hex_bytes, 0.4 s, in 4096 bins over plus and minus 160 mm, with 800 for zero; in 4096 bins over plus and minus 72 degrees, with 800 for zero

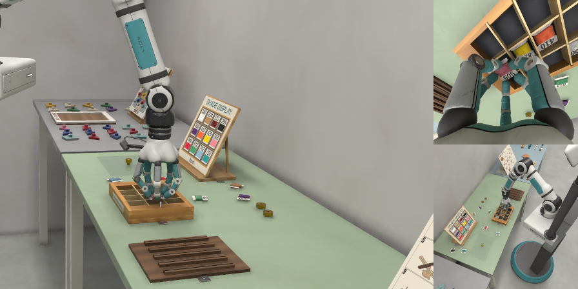R -131 471 1521, 0 100 0, 93 0 36, 35, tips 0 -25 146, 23 -8 146, 15 21 145, -15 21 145, -23 -7 146. Base. Camera 1394, 1 21 98, 100 -6 0

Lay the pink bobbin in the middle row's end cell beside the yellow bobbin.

7FC8078728017FF80DCB380080080080C800800800800800800800800800800800800800800
